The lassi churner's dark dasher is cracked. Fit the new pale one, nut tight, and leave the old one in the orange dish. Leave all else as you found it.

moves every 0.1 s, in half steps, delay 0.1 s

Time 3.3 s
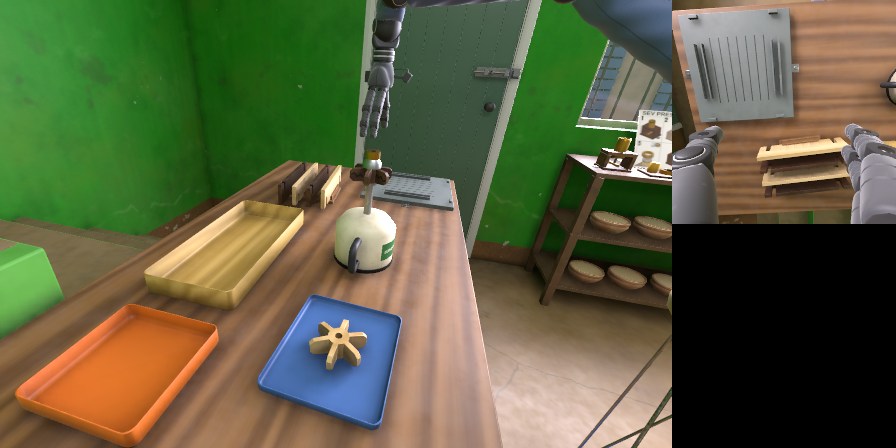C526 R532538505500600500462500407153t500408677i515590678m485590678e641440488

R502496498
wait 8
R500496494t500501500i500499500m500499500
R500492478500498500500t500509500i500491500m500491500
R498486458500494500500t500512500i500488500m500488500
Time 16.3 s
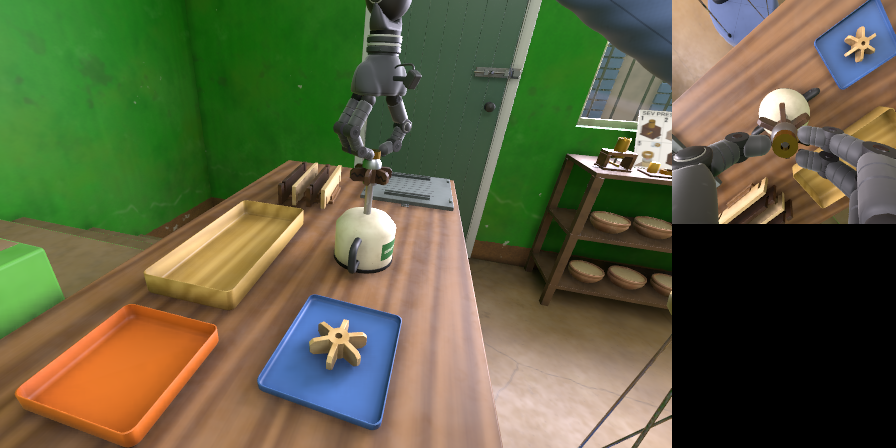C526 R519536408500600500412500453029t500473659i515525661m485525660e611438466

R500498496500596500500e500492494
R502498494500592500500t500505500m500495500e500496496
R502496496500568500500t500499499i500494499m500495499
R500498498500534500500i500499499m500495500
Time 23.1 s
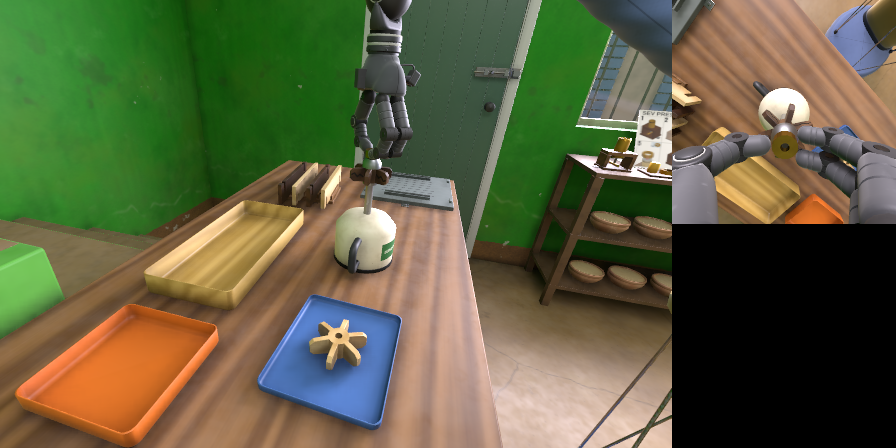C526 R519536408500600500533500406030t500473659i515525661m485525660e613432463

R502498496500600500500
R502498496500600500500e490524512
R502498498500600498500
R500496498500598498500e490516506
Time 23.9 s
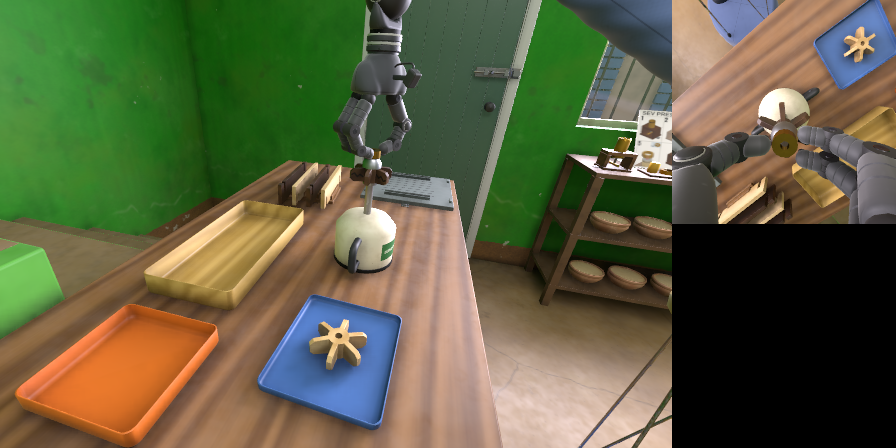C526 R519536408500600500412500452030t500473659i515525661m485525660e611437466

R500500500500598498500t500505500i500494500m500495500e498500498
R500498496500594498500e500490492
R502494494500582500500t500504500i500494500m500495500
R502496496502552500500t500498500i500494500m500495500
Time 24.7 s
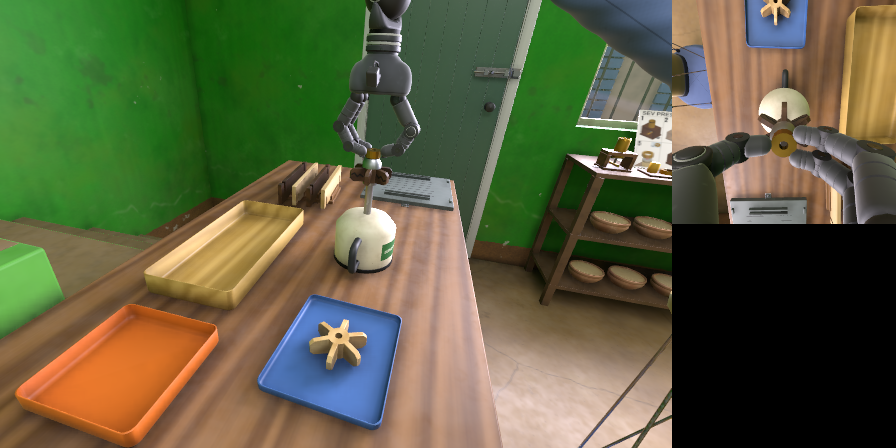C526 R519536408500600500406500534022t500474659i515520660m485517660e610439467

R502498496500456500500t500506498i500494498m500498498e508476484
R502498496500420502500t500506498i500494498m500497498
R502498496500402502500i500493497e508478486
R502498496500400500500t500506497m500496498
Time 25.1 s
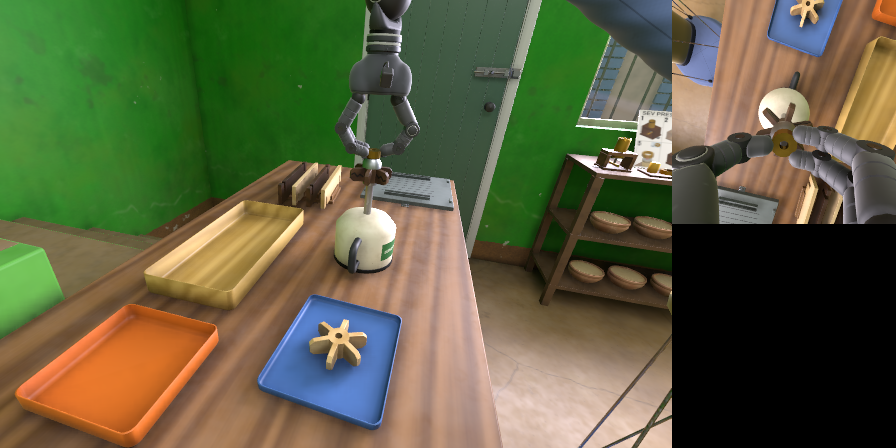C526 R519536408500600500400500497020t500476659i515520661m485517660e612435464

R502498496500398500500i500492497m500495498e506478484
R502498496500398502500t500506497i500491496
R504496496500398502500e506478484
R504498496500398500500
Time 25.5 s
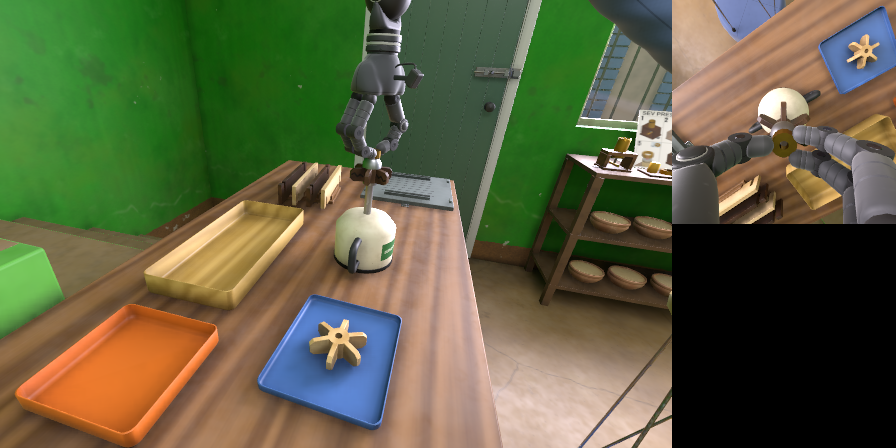C526 R519536408500600499428499431019t500477658i515519661m485517660e614430461

R504498496502396500500e506474478
R504498498502394502500
R504498498500396502500e508474476
R504498498500396500500
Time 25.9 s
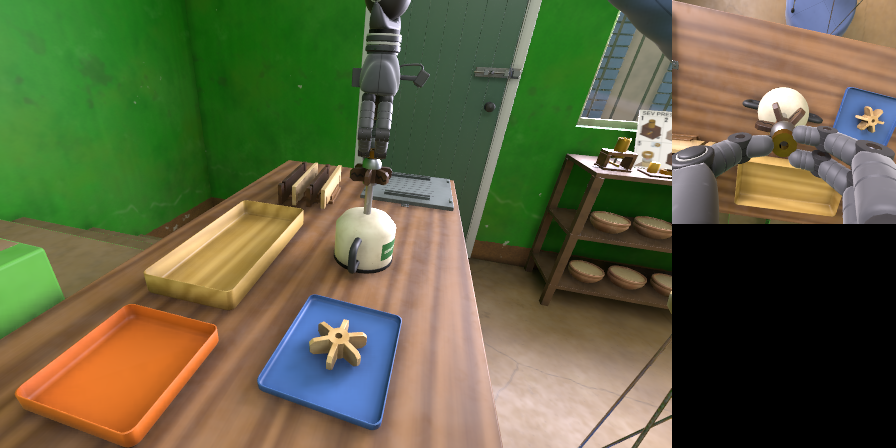C526 R519536408500600500495500400019t500476658i515519661m485517660e616424457

R504498498502396500500
R502498498500394502500e506476474
R502498498500394502500
R502498498500396502500
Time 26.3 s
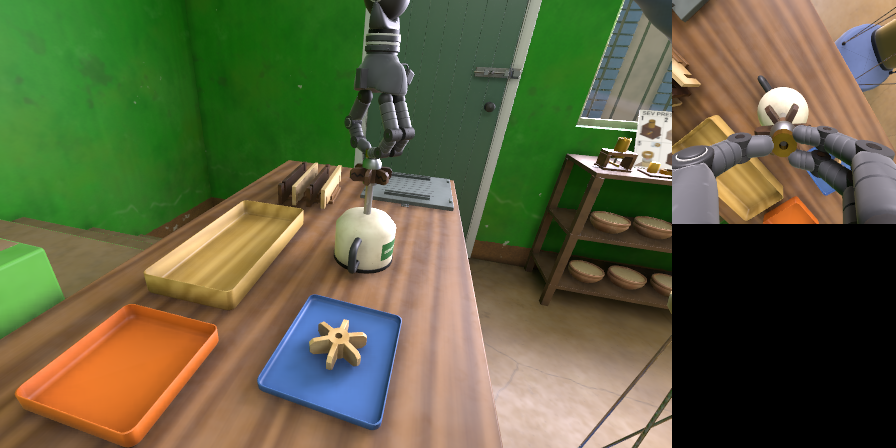C526 R519536407501600499565499424019t500476658i515519661m485516660e618418451

R502498500500396502500e506474470
R502498500500396502500
R502498498500396502500
R500498498500394502500e506476464
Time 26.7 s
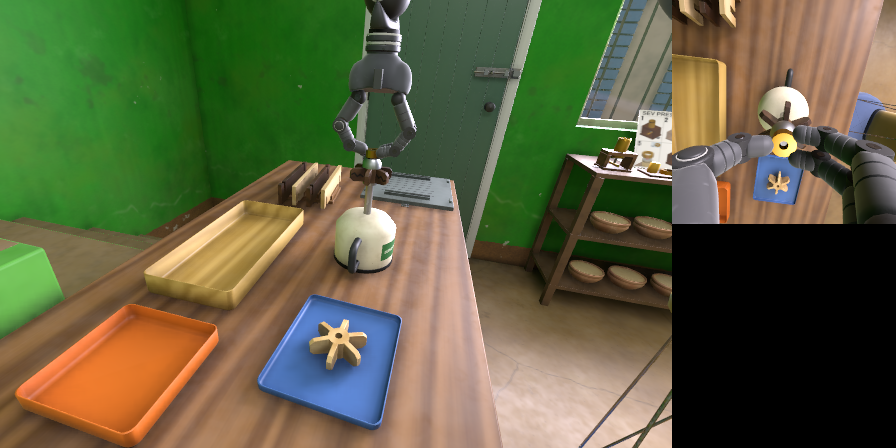C526 R519536408501600500599499489019t500476658i515519661m485516660e620412444

R500498498500392502500
R500498498500392504500
R500498498500392502500e506474460
R500498498500390502500
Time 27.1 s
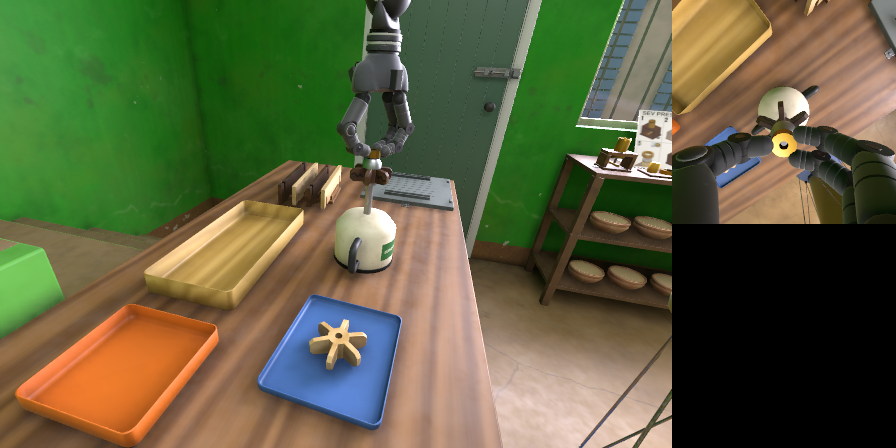C526 R520536408500600500579500562019t500476658i515519660m485516660e622406436

R498498496500394502500
R498498496498398502500e500494486
R500498496498400502500e498502502
R500500496498398502500e496506508
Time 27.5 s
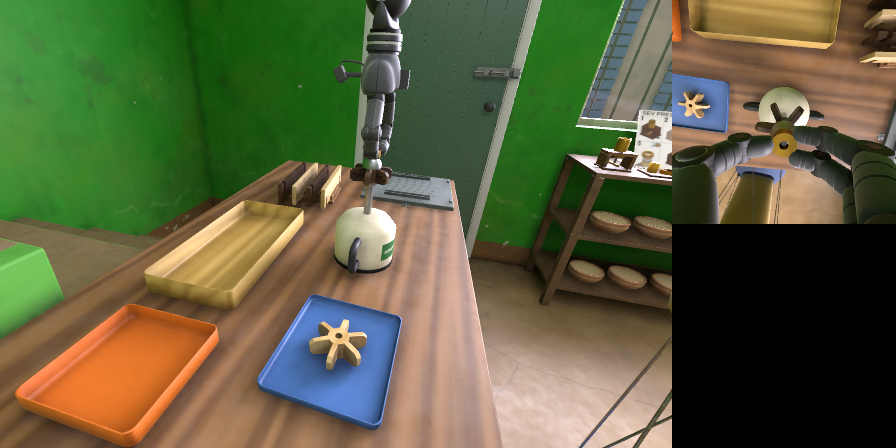C526 R520536408500600500515500599019t500476658i515519661m485517660e623401428

R500500496500398502500t500504498i500494497m500497498e494506506
R500498494500400500500t500501500i500499500m500499500e494506504
R500498494500404500500t500499500i500501500m500501500e492508504
R500500494500436500500t500497500i500502500m500503500
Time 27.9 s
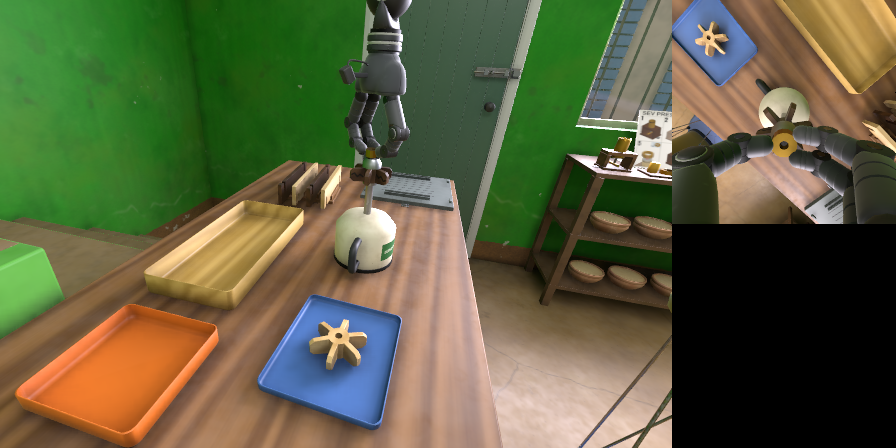C526 R520536408500600500445500584020t500476659i515520661m485517660e623401429

Rt500496500i500504500m500504500
R500498496500496500500t500496500i500505500m500504500
Rt500499500m500503500
Rm500502500
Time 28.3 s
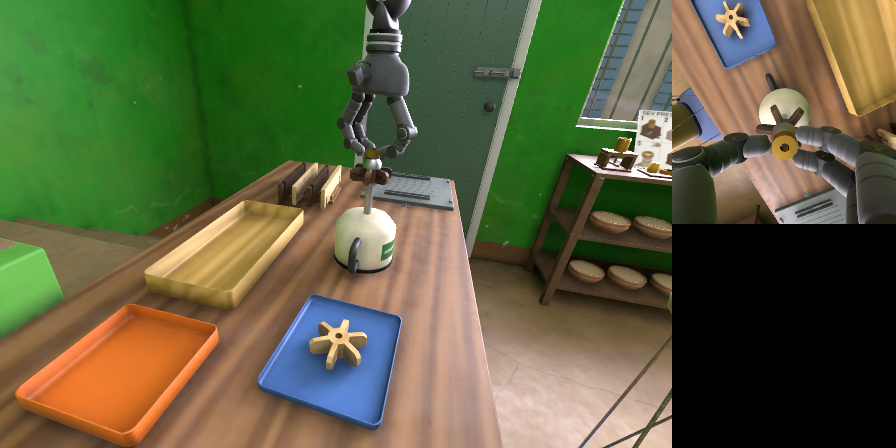C526 R519536408500600500429500571028t500472658i515524661m485521660e623401428

R502498498500518500500m500504500e490520532
R502498498500558500500t500501500m500503500e484546574
R502498500500592500500
R502498500500606498500
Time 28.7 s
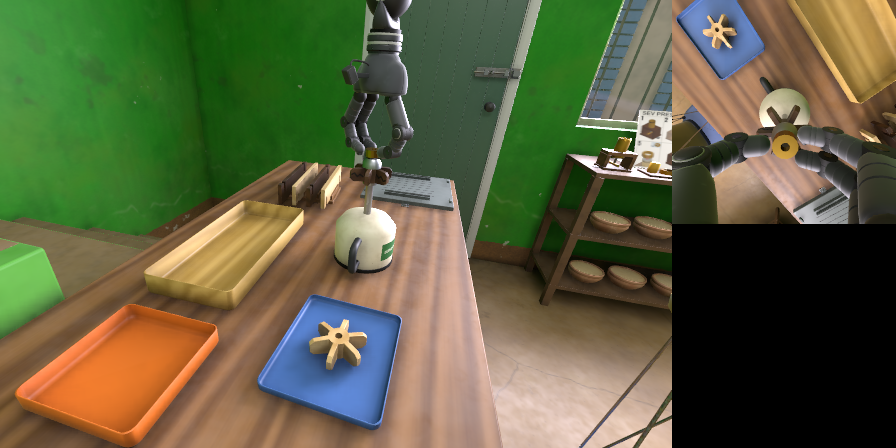C526 R519536408500600500451500587030t500473658i515525661m485525660e622405435

R500496494500604498500
R500496494500604498500
R500496496502604500500i500500499
R502498498502604500500
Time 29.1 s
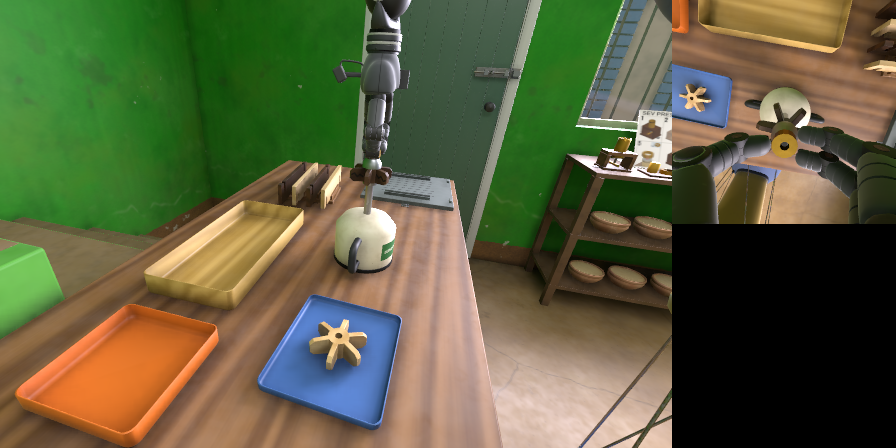C526 R519536408500600499525500597030t500473659i515525661m485525660e620413446

R502498496500604498500e486530528
R500498498500606498500
R500498498500604498500
R502498496500604500500e486532528
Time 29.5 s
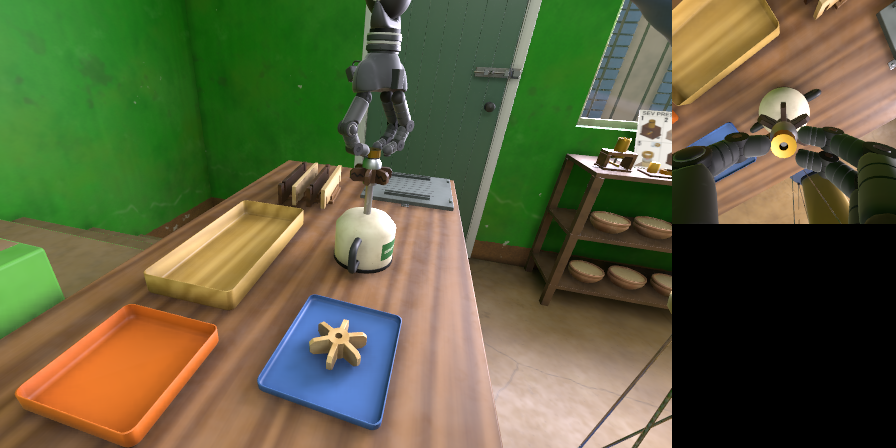C526 R519536408500600500585500553029t500473658i515525660m485525660e618419452

R502498498500604500500
R502496498502604498500
R500498498500604498500e484530518
R500498496500604498500
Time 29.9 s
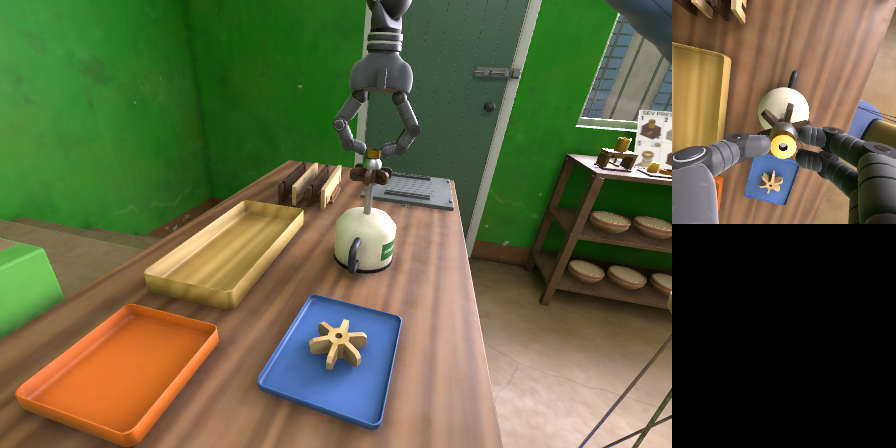C526 R519536408500600500599500490029t500473658i515525660m485525660e616425458

R502498496500602500500
R502498498502602498500e486528518
R502498498500600498500
R500498496500598498500e488524512
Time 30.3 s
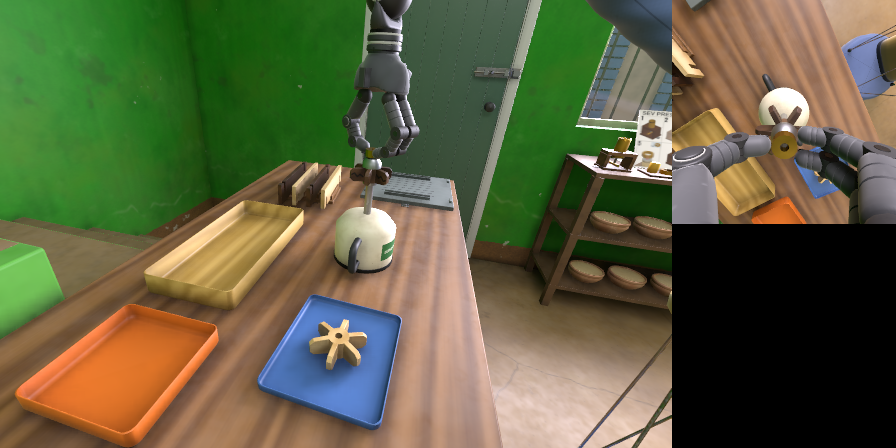C526 R519536408500600500559500419029t500473658i515525660m485525660e614430462

R502498498500600498500
R502496496502600500500
R502498498502600500500e490524514
R502498498500600498500
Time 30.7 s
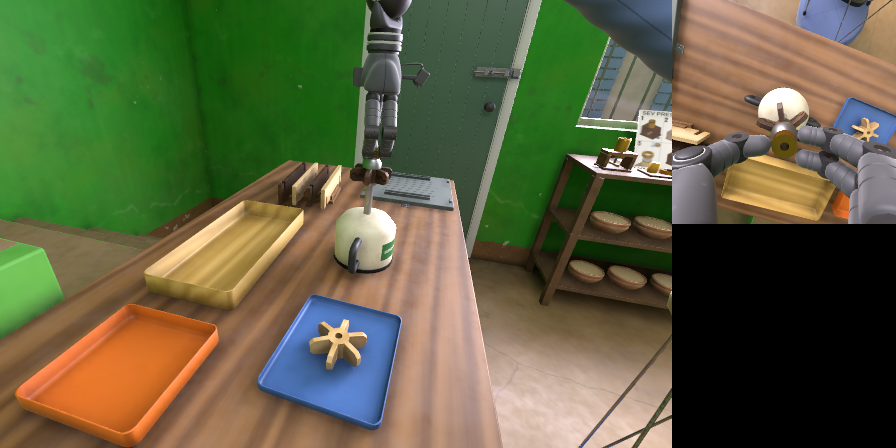C526 R519536408500600500500500400029t500473658i515525660m485525660e612435465

R502496498500600498500e490524512
R500498498500598498500e496506502
R500498496500594500500e502490494
R502496494500592500500
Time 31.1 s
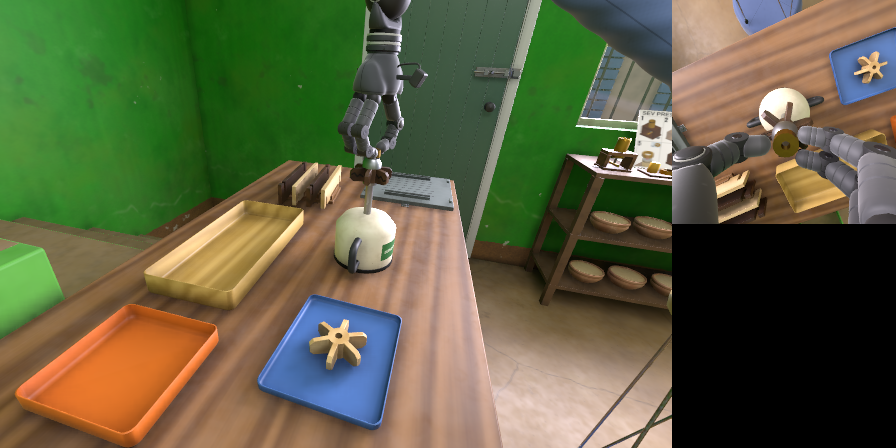C526 R519536408500600500428500431029t500473658i515525660m485525660e611438466

R502496496500592500500e494516508
R502498500500592500500t500503500i500498500m500497500e498510506
R500498498500594500500t500505500i500495500m500495500e498506502
R502496496500596500500m500495500
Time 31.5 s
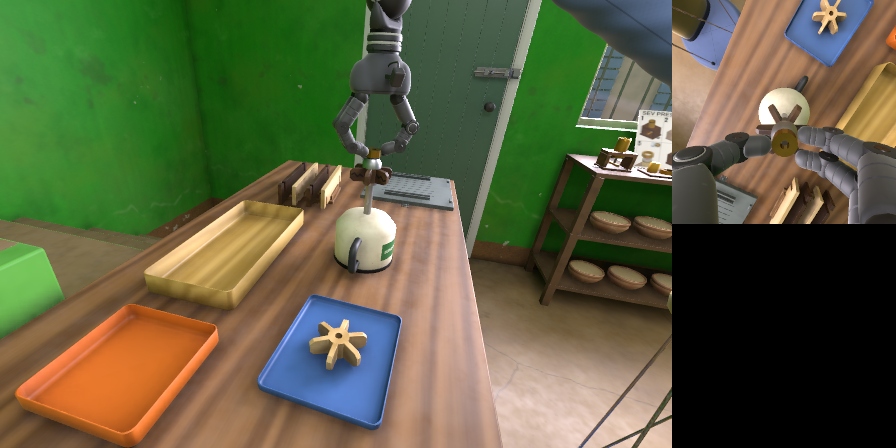C526 R519536408500600500400500491027t500474658i515524660m485524660e611438467

R502498496500578498500t500501500i500495500m500495500
R500498498500540500500t500498500i500499500m500495500e494508504
Ri500501500m500495500
Ri500501500m500495500
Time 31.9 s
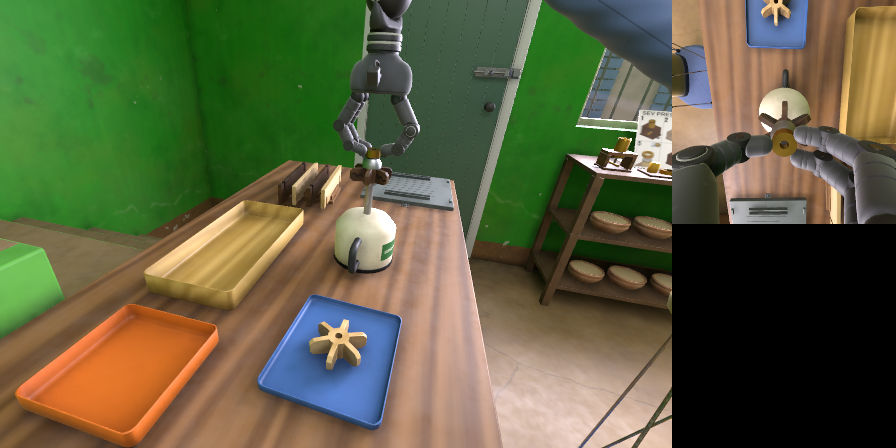C526 R519536408500600500406500535022t500475659i515520660m485518660e610440468

Rt500502500i500499500m500499500
Rt500505498i500497499m500498498
R502498496500492500500t500508497i500494498m500496497
R502498496500460500500t500508496i500494497m500494496e506482488
R502498496500424500500
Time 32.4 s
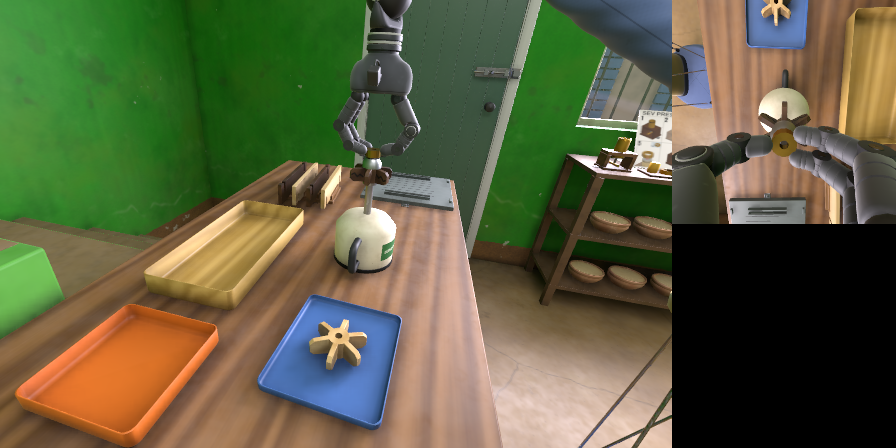C526 R519536408500600500405500532020t500476659i515520660m485517660e610440468

R502496494500404500500t500507497i500494498m500493498e506474482
R502496496500400500500m500493497
R502496494500398502500e506480486
R502498494500398502500
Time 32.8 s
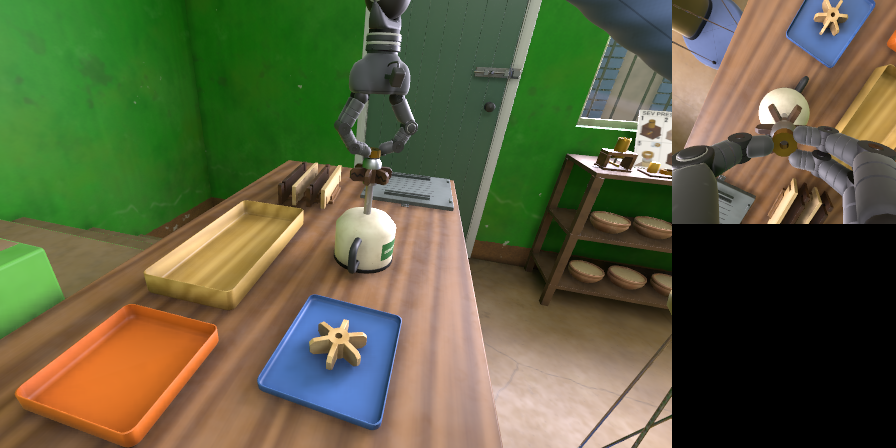C526 R519536408500600500402500481019t500477658i515520660m485517660e612434464

R504496496500400500500e506480484
R504496496500398500500
R504498496502400502500e506476482
R504498496500398502500
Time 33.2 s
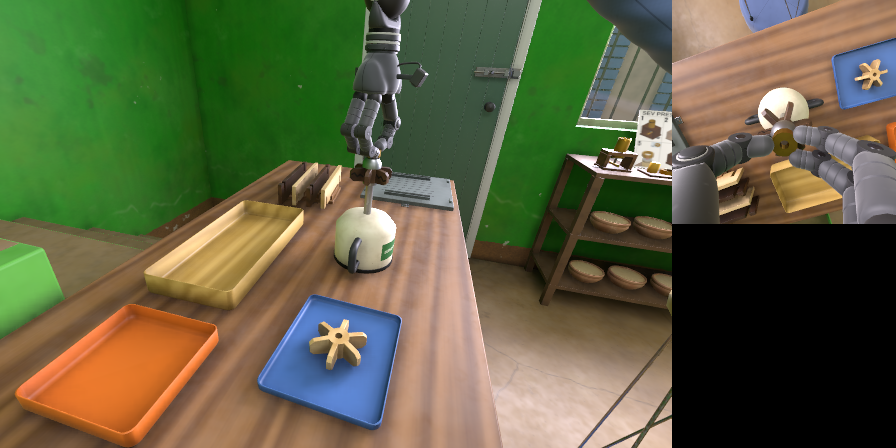C526 R519536408500600500447500415019t500477658i515520660m485517660e614430461

R504496496500396500500e506476478
R504498496500394500500
R504498496502394502500e508474476
R504498498502394502500
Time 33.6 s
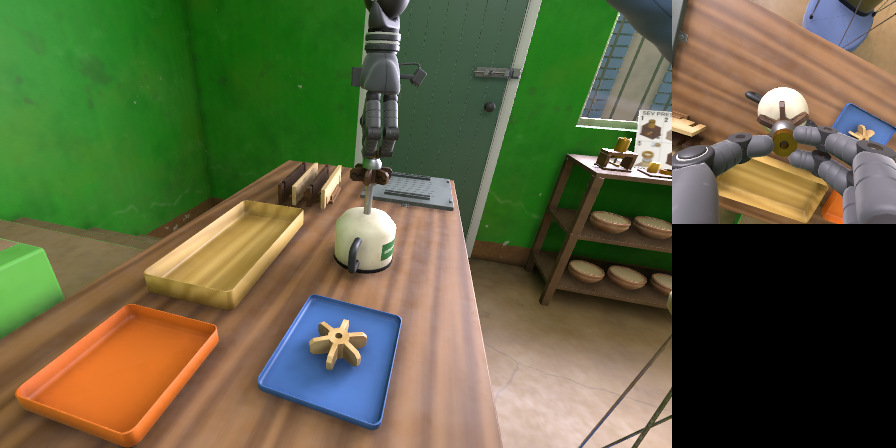C526 R519536408500600499519499402019t500477658i515519660m485517660e616424456

R504498498500394502500e508472474
R504498498500396500500
R504498500500396502500
R502498500500396502500e508476474
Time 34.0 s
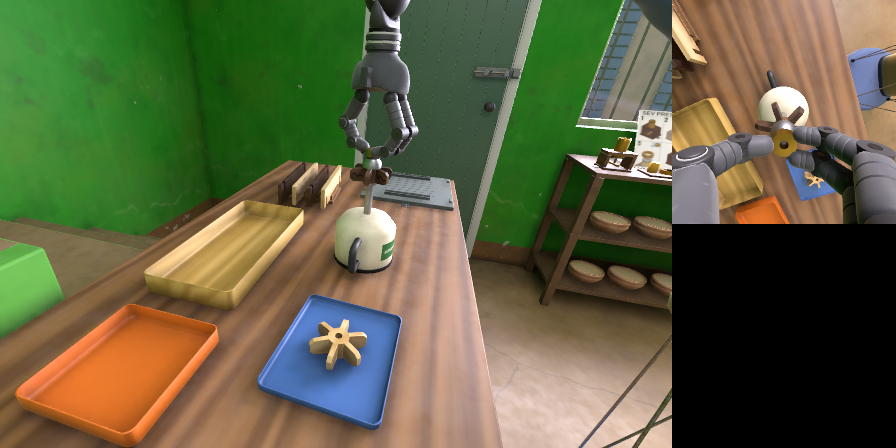C526 R519536407501600500581499442019t500477658i515519660m485516660e618418451

R502498500500394502500
R502498500500394502500
R502498500500396502500e508474468
R500498500500396502500
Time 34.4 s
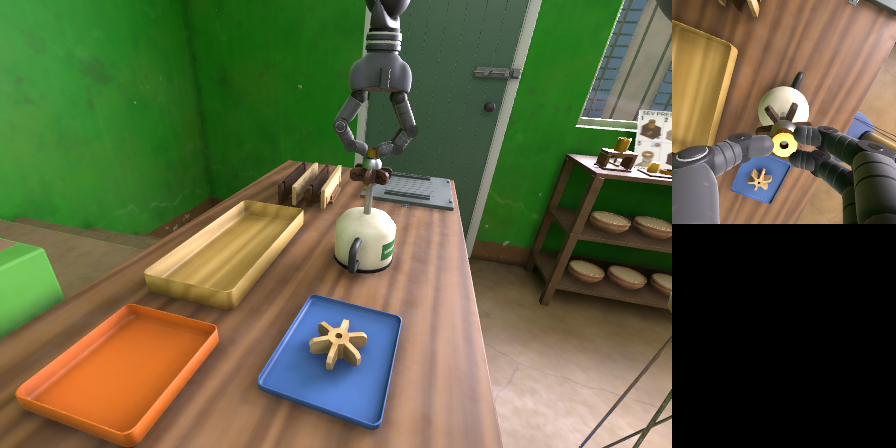C526 R519536407501600500599499514019t500477658i515519660m485517660e620412444

R500498498500394502500
R500498498500392502500e506476462
R500498498500392502500
R498498498498394502500
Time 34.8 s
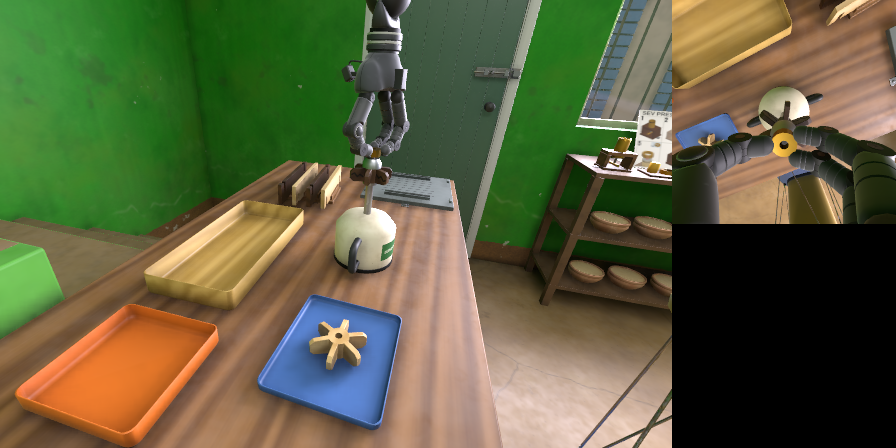C526 R520536408501600500562499579019t500477658i515520660m485517660e622406436

R498498498498396502500
R498498496498398502500e500492480
R498498496500398502500t500505498i500495498m500495498e496500494
R498498496500398500500t500502499i500498499m500498499e494504504
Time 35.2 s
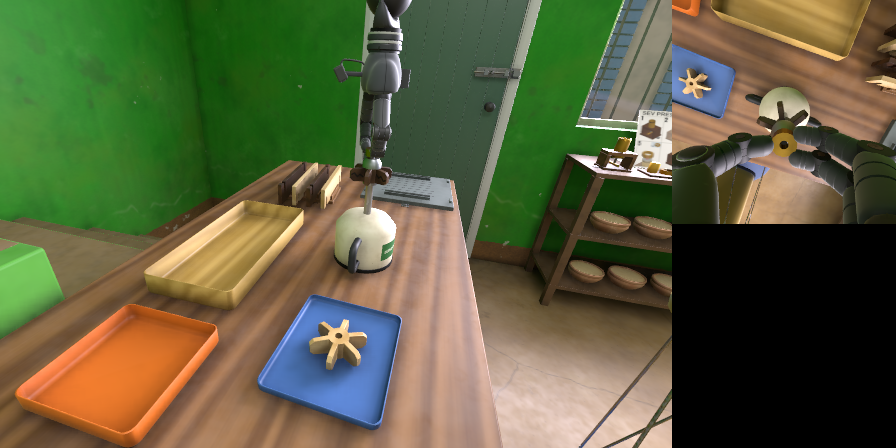C526 R520535408500600500491500600019t500477658i515520660m485517660e623402429

R498500496500400500500t500499500i500501500m500501500e494504506
R498500494498428500500t500498500i500502500m500502500
R500498494498466500500t500497500i500504500m500504500
R502498496500492500500t500496500i500505500m500504500
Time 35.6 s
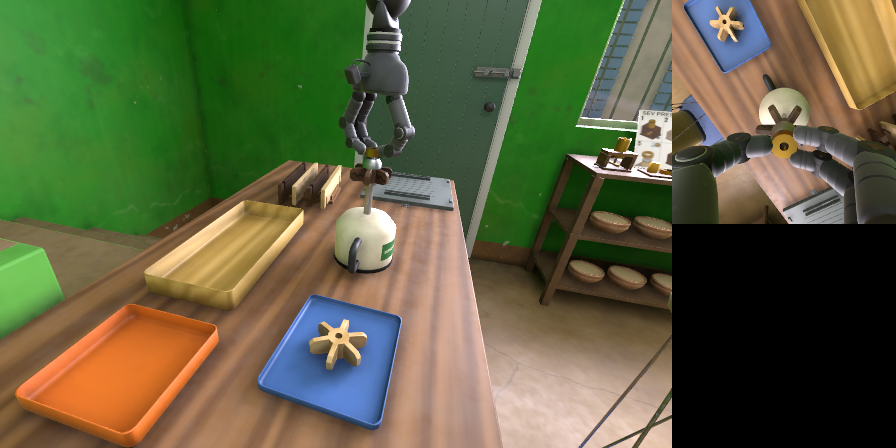C526 R519536408500600500432500574022t500475659i515520660m485518660e623401428

hold
Rt500499500i500502500
Rt500501500m500504500
R502496498500514500500e492518528
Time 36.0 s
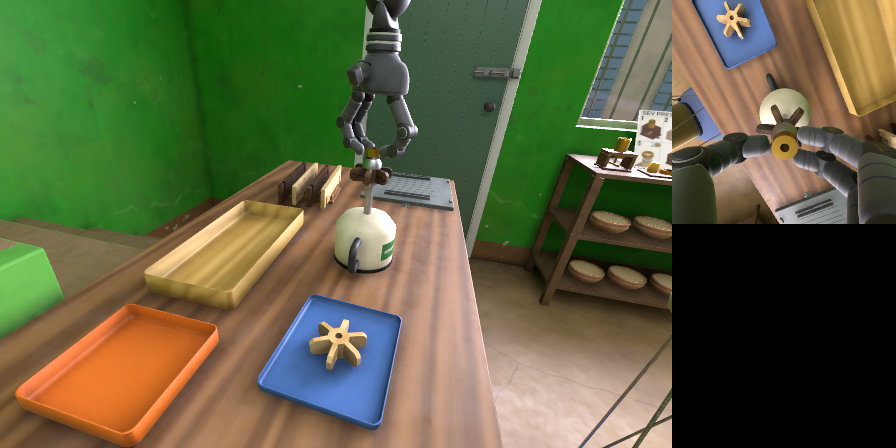C526 R519536408500600500430500571029t500472658i515525660m485522660e623401428

R502496498500552500500e486544572
R500498500500590500500m500501500
R500498500500606500500
R500496496502606498500
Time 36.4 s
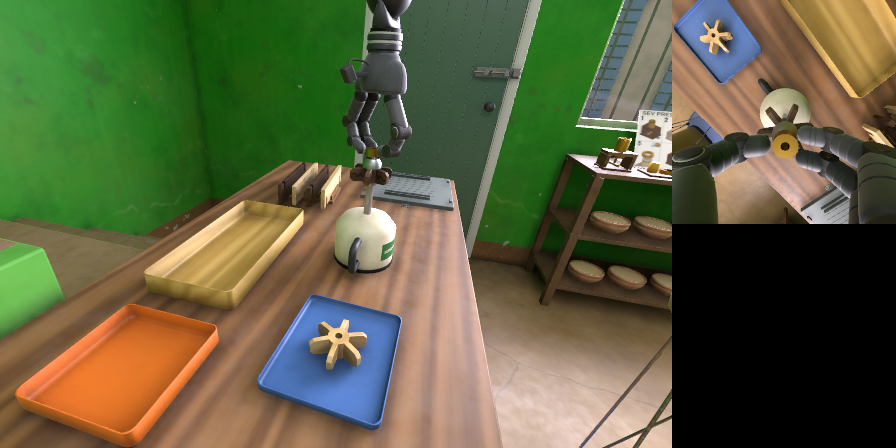C526 R519536408500600499457500590030t500473658i515525660m485525660e622407439

R502496494502604498500t500501500
R502498494500604498500
R502498498500604500500
R500498500500604500500
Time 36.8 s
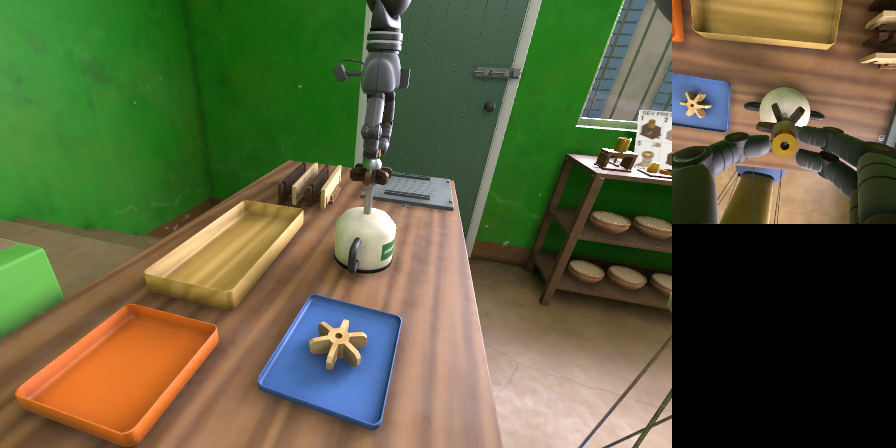C526 R519536407500600500532500595029t500473659i515525660m485525660e620414447

R500498498502604498500e484530524
R500498496500606498500
R502496494500604498500e486528522
R502498498500604498500
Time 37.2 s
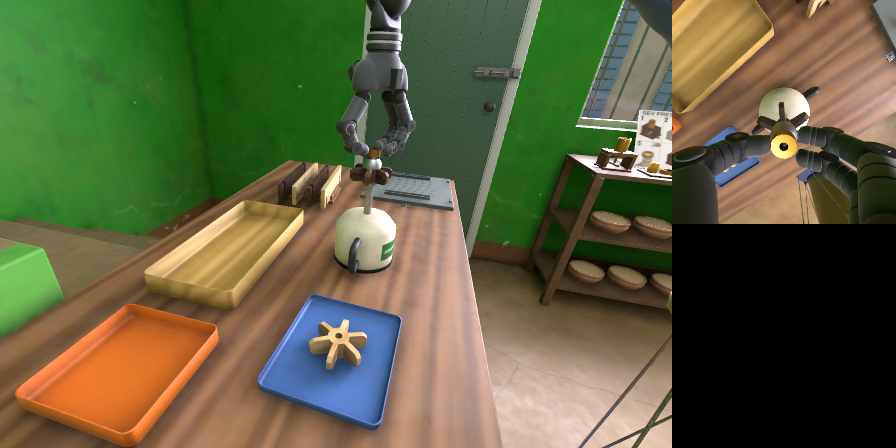C526 R519536408500600500589500546029t500474659i515525660m485525660e617420454

R502498500502604498500
R500498498502604500500e486530520
R500498496500604500500
R502496496500602500500e488528518
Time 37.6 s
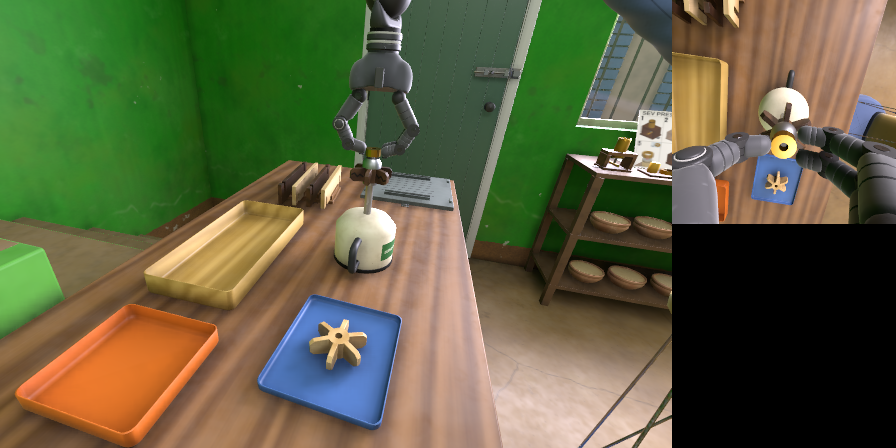C526 R519536408500600500596500473029t500474659i515525660m485525660e615426458

R502498500500600498500
R502498498500600498500e486526514
R502498496500600498500
R502498496500600498500
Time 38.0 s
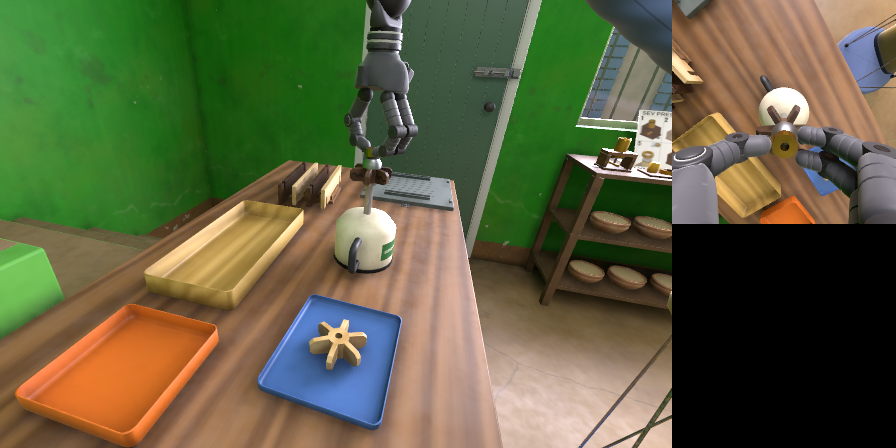C526 R519536408500600500553500415029t500474659i515525660m485525660e614431462

R500498498500598500500e488524514
R500498498500600500500
R502496498500600498500
R502498498500600498500e490524510
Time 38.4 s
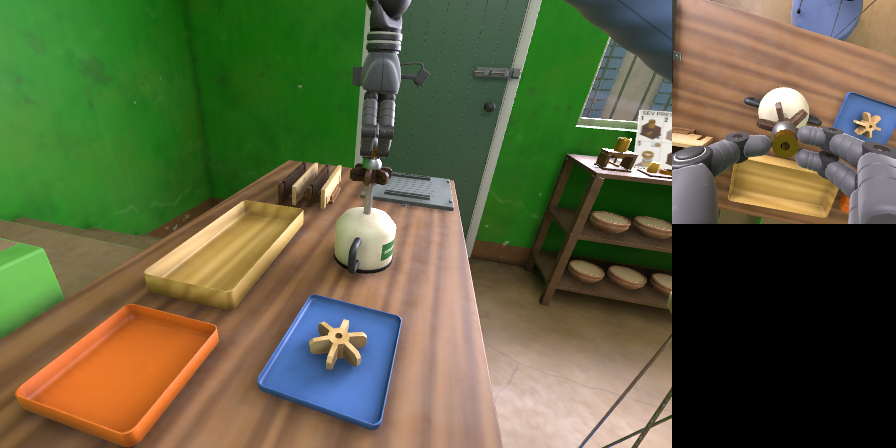C526 R519536408500600500483500401029t500474659i515525660m485525660e612436466

R502498496500596498500e496506500
R502496496502594500500e502490492
R502496496502592500500e498498498
R502498496500592500500
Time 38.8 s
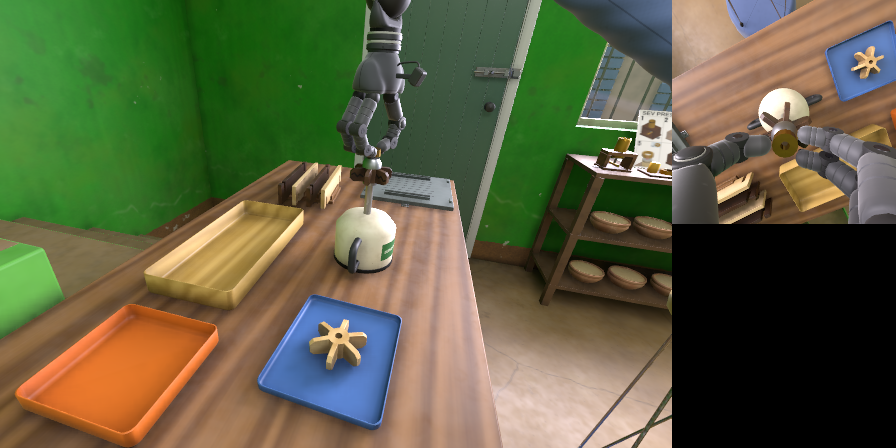C526 R519536408500600500424500436029t500474659i515525660m485525660e611437466

R500500498498592500500t500501500i500498500m500498500e494514508
R500500500500594498500t500505500i500495500m500495500e498506502
R502494496500596498500m500495500
R502496494500580500500i500495500m500495500e494516508
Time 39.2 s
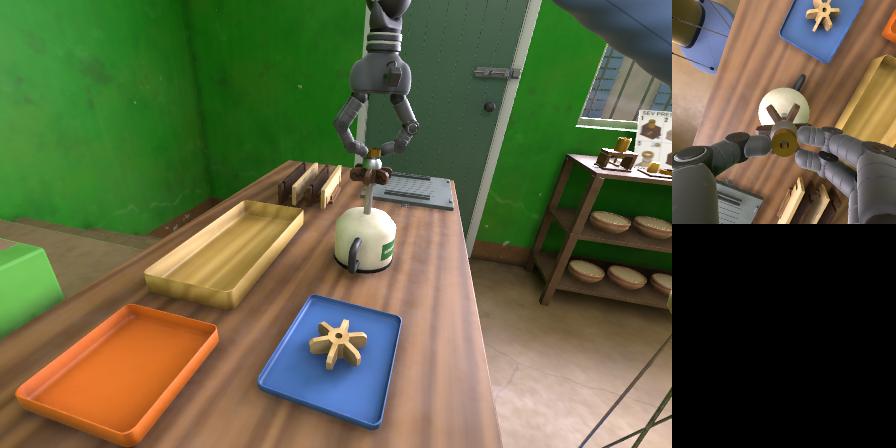C526 R519536408500600500400500498026t500475659i515523660m485524660e611438467

R500498498500544500500t500498500i500495500m500495500
R500498498i500501500m500495500
Ri500501500m500495500
Rt500501499i500499499m500499499
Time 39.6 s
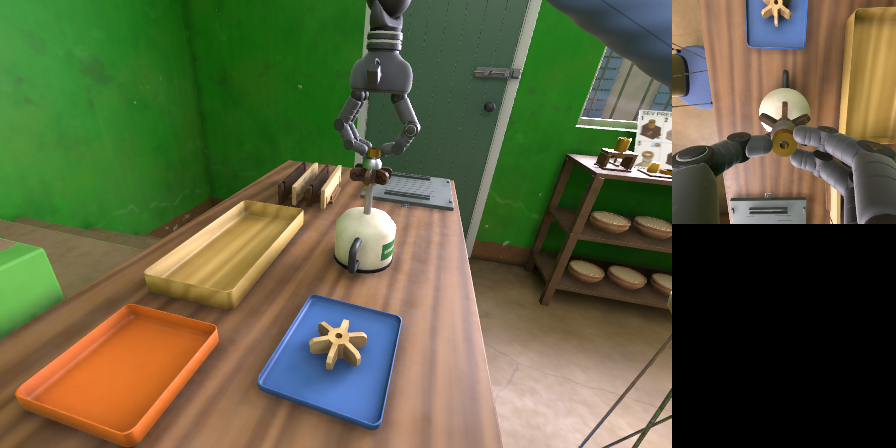C526 R519536408500600500406500534022t500475659i515520661m485518661e610440467

R502498496500482500500t500504498i500496498m500498498e504488494
R502498496500444502500t500506498i500495498m500497498
R502496496500412502500i500496499m500498499e508476486
R502496496500400502500m500497499
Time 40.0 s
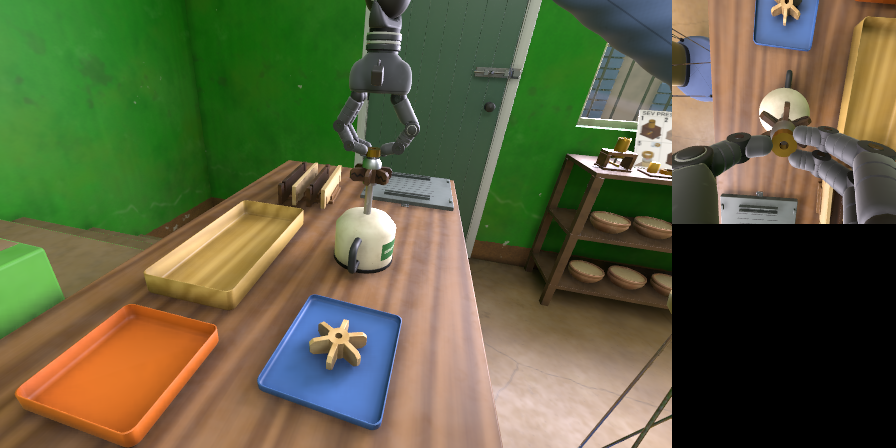C526 R519536408500600500402500517020t500476658i515520660m485517660e611437466

R502496496502400500500t500505498i500494498m500496498e506478484
R502496496500400500500m500495498
R502496496500400500500t500506497i500493497m500494497e506478484
R502496496500400502500t500507497
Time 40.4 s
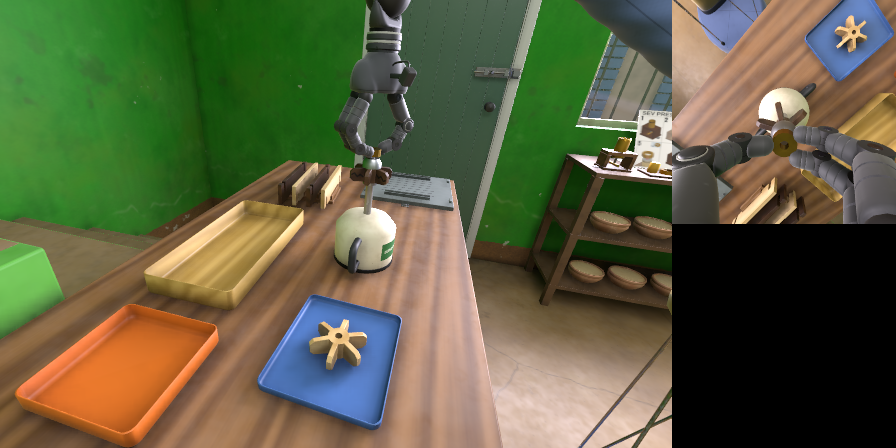C526 R519536408500600500414500448019t500477659i515520660m485517660e613433463

R504496496500400502500e508478484
R504496496500398502500
R504496496502396500500e506476478
R504498496502396500500
